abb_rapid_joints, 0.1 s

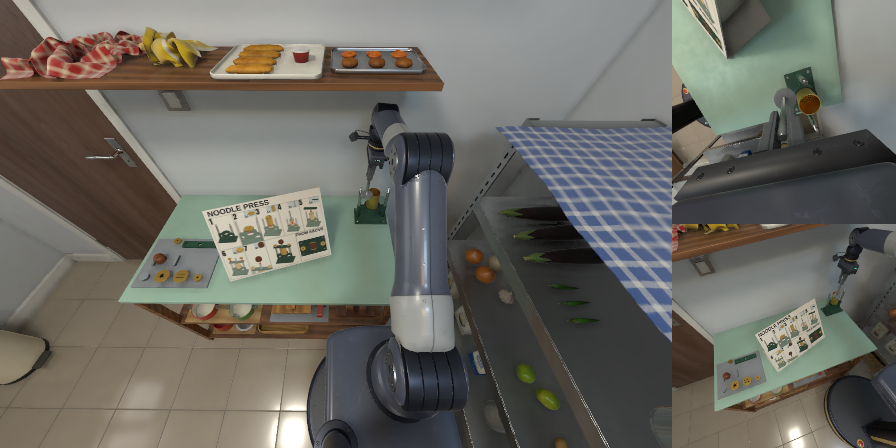R joints -1 58 40 5 82 90, 683 27 300, 0 9 -100, 100 -1 0, 11. Torso joints 590. Base. Head 0 52. Camera 18 154 849, 62 0 -79, 0 -100 0
MoveAbsJ [-0.6,58.3,40.1,5.3,81.7,90.5], vmax, fine, tool0;
g_MoveTo 11.2;
Set_torso [589.6];
Set_base [0.0,0.0,0.0];
Set_head [0.1,51.7];

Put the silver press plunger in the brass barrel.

MoveAbsJ [1.7,65.4,26.7,5.2,87.8,88.7], vmax, fine, tool0;
g_MoveTo 0.0;
Set_base [0.0,-0.2,0.0];
